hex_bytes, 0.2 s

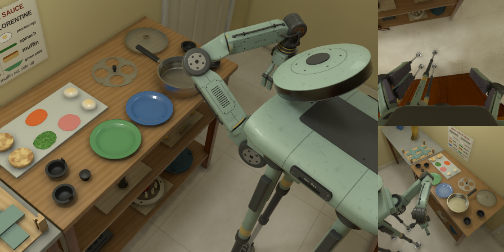R 432 1001 1145, 0 100 0, 71 0 71, 120. Base. Camera 1226, 7 75 66, 100 -9 0

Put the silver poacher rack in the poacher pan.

800800800800800800001800800800
